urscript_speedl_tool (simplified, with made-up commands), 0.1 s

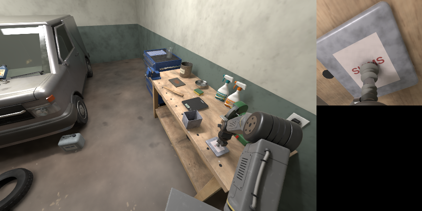R 417 738 416, 0 100 0, 99 0 10, 40. Base. Camera 757, 0 66 75, 100 0 0

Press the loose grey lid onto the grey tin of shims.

speedl(in_tool([-0.001, 0.000, 0.034, 0.00, 0.00, 0.00]), a=5)
rq_move(0)
set_base([0.000, 0.000, 0.00])
